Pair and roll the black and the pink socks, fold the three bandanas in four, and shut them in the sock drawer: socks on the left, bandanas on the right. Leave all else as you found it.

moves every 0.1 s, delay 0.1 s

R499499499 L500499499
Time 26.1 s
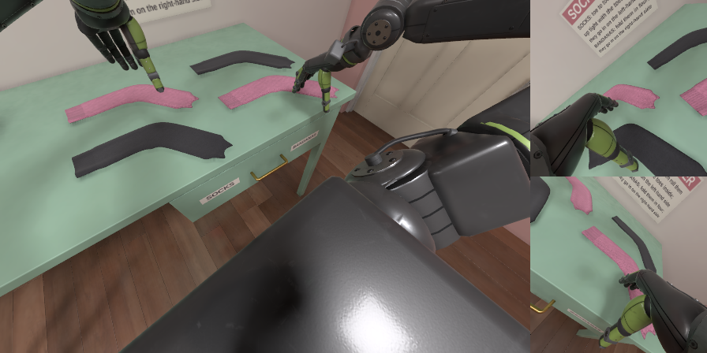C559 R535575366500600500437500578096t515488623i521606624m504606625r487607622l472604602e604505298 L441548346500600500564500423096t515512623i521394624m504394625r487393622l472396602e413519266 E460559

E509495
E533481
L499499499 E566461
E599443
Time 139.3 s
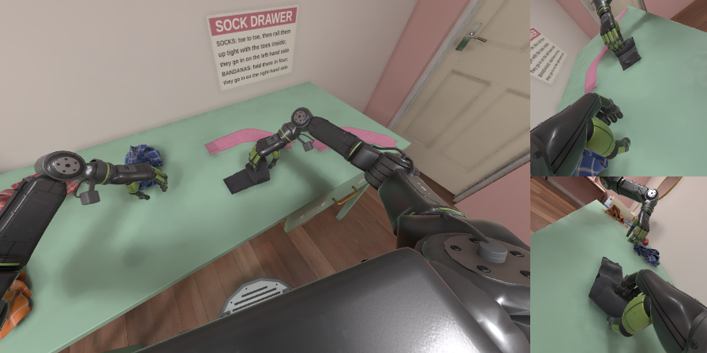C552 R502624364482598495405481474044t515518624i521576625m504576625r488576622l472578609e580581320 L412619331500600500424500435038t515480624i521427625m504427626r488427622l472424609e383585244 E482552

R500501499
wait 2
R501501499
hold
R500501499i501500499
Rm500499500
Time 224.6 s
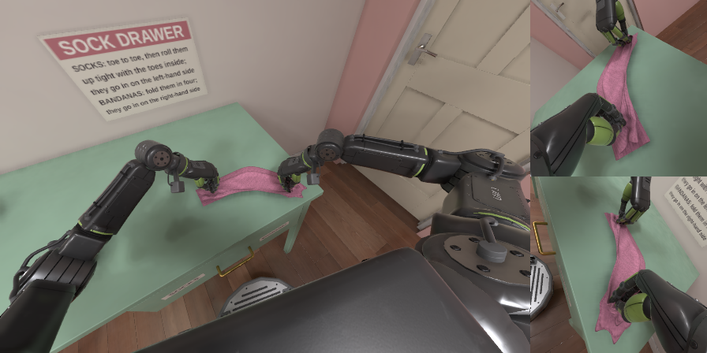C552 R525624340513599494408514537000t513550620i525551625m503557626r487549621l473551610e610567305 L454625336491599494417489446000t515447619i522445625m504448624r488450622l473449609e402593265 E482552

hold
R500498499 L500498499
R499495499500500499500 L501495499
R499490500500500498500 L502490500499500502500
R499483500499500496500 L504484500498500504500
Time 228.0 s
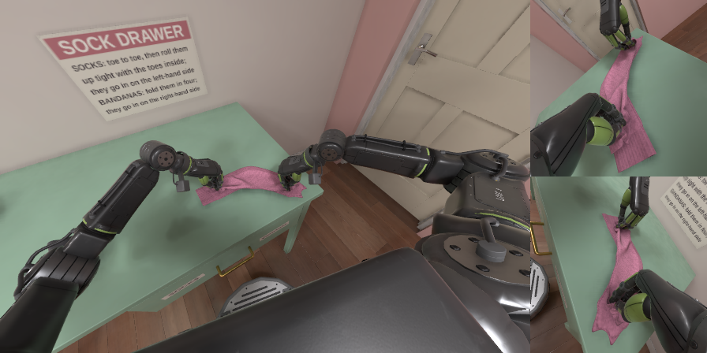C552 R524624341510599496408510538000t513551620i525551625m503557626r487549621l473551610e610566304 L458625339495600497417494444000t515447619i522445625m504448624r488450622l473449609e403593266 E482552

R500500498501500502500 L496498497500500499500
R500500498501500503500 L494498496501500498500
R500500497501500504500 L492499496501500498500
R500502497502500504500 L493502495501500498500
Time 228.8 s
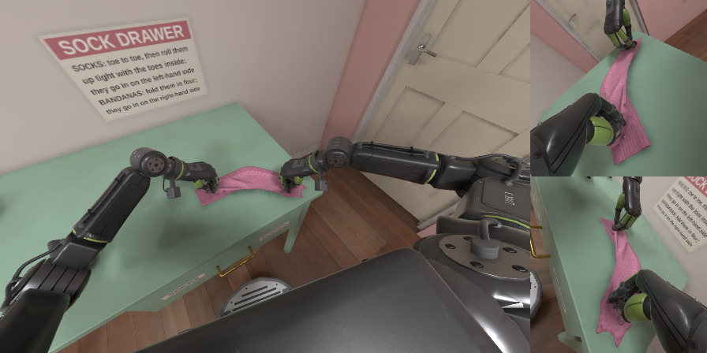C552 R525626341500600500407500538000t513551620i525551625m503557626r487549621l473551610e614566301 L454627337499600499417499444000t515447619i522445625m504448624r488450622l473449609e400595262 E482552

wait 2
R500500499t506518491i495488494m502491496 Lt503486492i498515493m500506497l500499500
R501500498t504506497i496494497m502494497r500503500l500504500 L498500498t501497499i498508497m500502499r499497500l500496500
R502500498t503489503i497504500m501501499r500508500l499507500 Lt500513505i499499500m500496501r500493500l499493500
R502500498t503484504i499507500m501502499l500509500 L498499498t500519506i500496501m500494502r500493500l500495500
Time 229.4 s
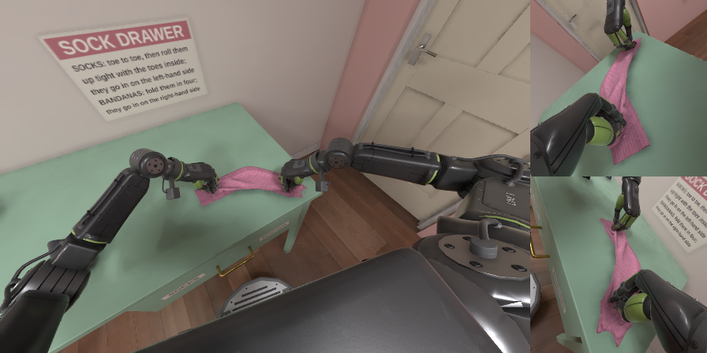C552 R525626341499600500407499538000t512551620i523552625m503557626r487550621l473552610e614566300 L454627337500600500417499444000t515447619i522445625m504448624r488450622l473447609e400595261 E482552

R502500498t504479505i499511501m500504499r500508500 L497499498t500524506i499494500m501490501r500492500l500494500
R502500498t506479504i498510500m500504499r500507500l500506500 L497500498t501522504i499494500r500494500l500494500
Rt503483501i498511500m500507500r500508500l500507500 L498500498t500517501i499493499m500494500r500493500l500493500
R502499498t502487501i498509500m500506501 L499499498t500511500i499494500l500494500
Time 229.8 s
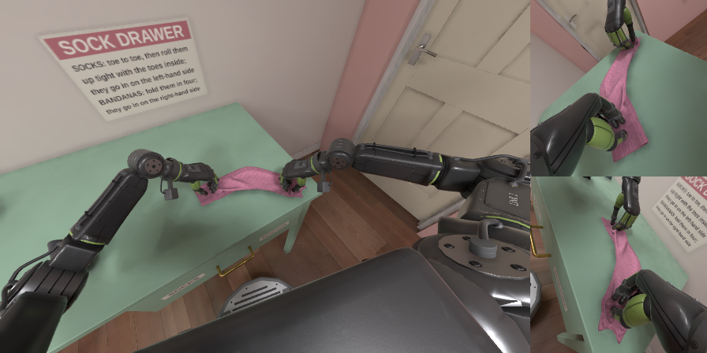C552 R526626340500600500407499538013t516533624i521561625m504561625r487559621l473561610e615565299 L453627336500600500417499444013t515468625i521440625m504439625r488441622l472440609e399595260 E482552

R502499498t501489500i499509500m501508501r500505500l500506500 L498499498t500502500i499493500m500496501r500495500l500495500
R502499498t500493500 L498499498t500496499i500494500m500496500
Rt499493499i500507500m500508500r500505500l500505500 L498499498t500497500i500493500m500494500r500496500l500496500
R501500499t498500499i501505500m500503500r500500501l500500499 L498499498
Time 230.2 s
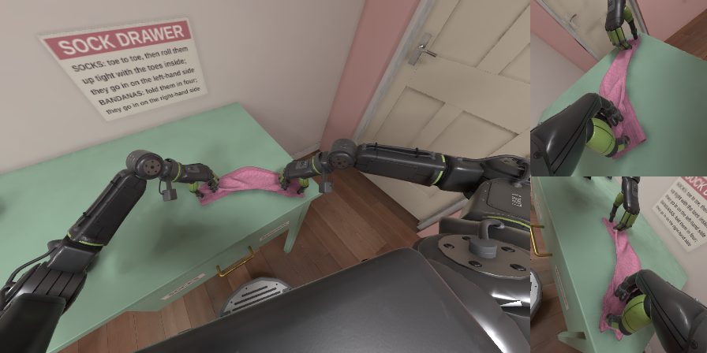C552 R527626340500600500407500538035t517520625i520571625m505568625r487566621l472568610e616564298 L452627336500600500417499444027t515475625i520433625m504435625r488435622l472433609e399595260 E482552

R502499498t499500500i500504500m500503500r500499500l500499500 L498499498t500503500m500494500r500496500l500495500
R502499498t499506500i501500500m499500500r501500500l500501500 L499500497i500500501m500495500
Rt500514499i501494500m500497500r500501500l500502500 L499500498
Rt501524495i501488499m500494499 Li501502500
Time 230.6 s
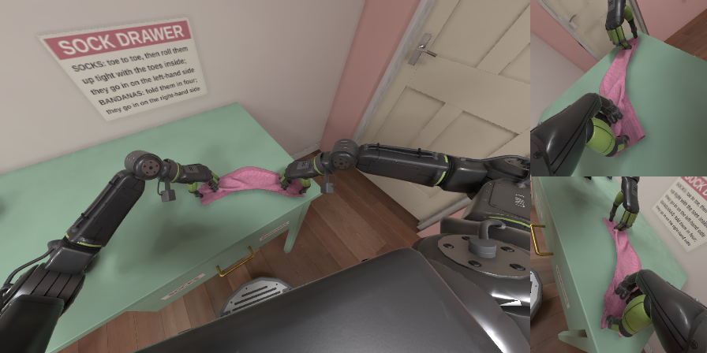C552 R528626340500600500407500538041t516518624i520575625m505572625r487567622l472569609e616564298 L452627335500600500417499444032t515475624i520428625m504429625r488431622l472429609e398595259 E482552

Rt502526492i500486497m500492498l500499500 Li501502500
Rt501515496i500490499m500493499r500497500l500496500 Lm500500501
Rt500501501i500497500r500495500l500495500 Li500502500m500501501
Rt499492504i500501501m500498501r500494500l500495500 Lm500502500
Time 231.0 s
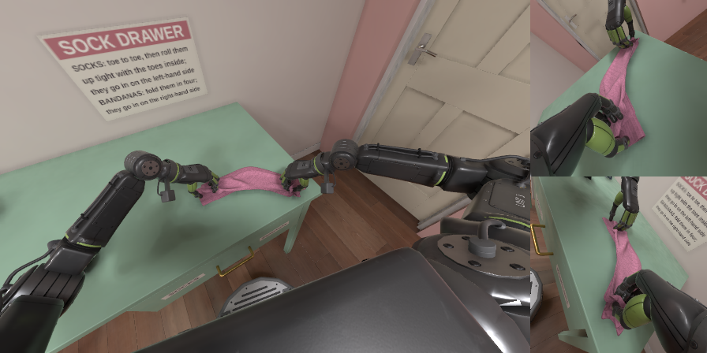C552 R528626339500600500407500538007t517543619i521563623m504566624r487568622l472570609e616564298 L452627335500600500417500444033t515476624i521429626m504427625r488430622l472427609e398595259 E482552

Rt499492503m500498501r500495500l500495500 Lm500502500
R500499499t499493502i500501501r500496500
Rt499494502i500502501m500499501l500497500 Lm500502500
R500497499r500498500 L499497498
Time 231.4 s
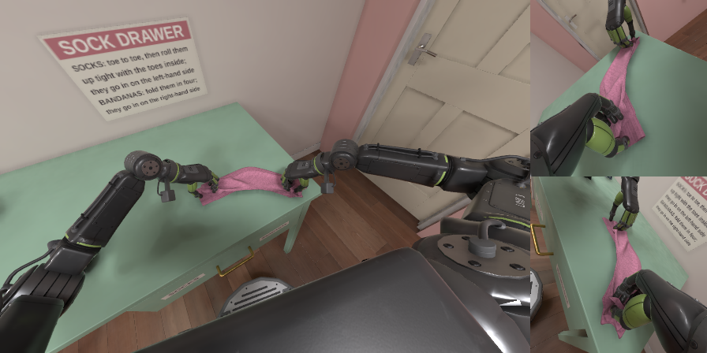C552 R528626339500600500407500538011t516536622i521563624m504562625r487561622l472563609e616564298 L452627335500600500417500444032t515476624i521430626m504429625r488430622l472427609e398595259 E482552

R500494498t500497501 L499494498
R500489498r500499500l500499500 L498488499
R500486498r500499500 L498484499
R500485498t500493501i500504501m500507500r500510500l500509500 L498483498i500499500
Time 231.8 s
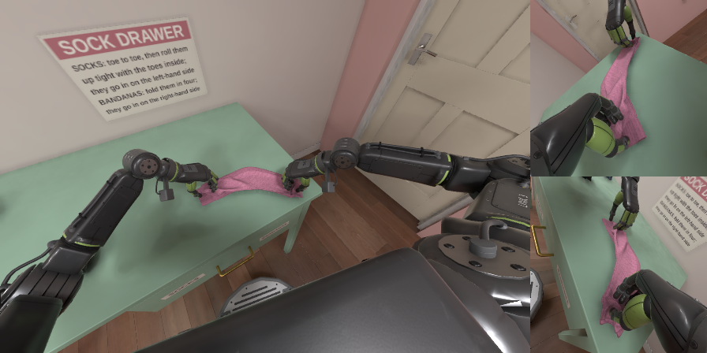C552 R528624339500600500407500538016t515532624i521564625m504562625r487559622l472561609e617563297 L451625335500600500417499444031t515476624i521431625m504430625r488430622l472427609e398594259 E482552

R500485498t499490501i500507501m500510500r500512500l500512500 L499484498
R500489498r500512500l501512500 L499488498
R500495499t500495500m500504500
L500498499
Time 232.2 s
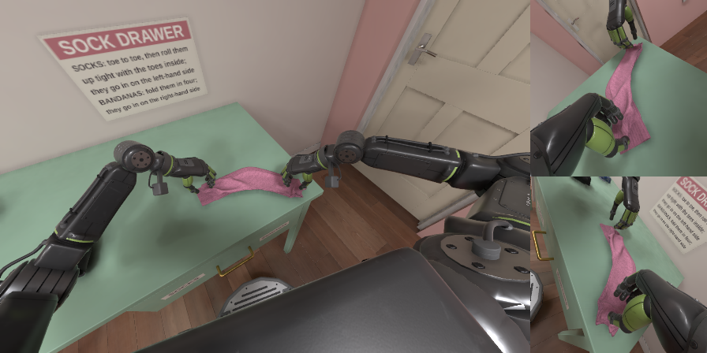C552 R528619339500600500407499538032t515524625i521570626m504571625r487570622l472572609e618561297 L451618335499600500417499444031t515476624i521430625m504430625r488430622l472427609e397592261 E482552

hold
L499499499
R501499498r500499500l500499500 L496497495
R502499498501500501500t500501500i500499500m500499500r500498500 L491493490
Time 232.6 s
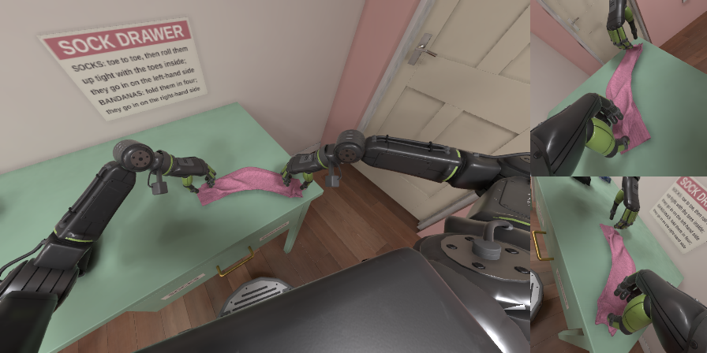C552 R528619339500600500407500538034t515522624i521571626m504571625r487572622l473574609e618561297 L451618335500600500417499444031t515476624i521430625m504430625r488430622l472427609e396592261 E482552

R505500497501501503500 L483488482500501500500
R507501495501501504500t500502500i500498500m500498500r500498500l500498500 L474483474500502500500
R507502495502501504500t500504499i500496499 L470480470501502499500
R507503496502501504500t500501500i500499500l500499500 L469481469500502499500
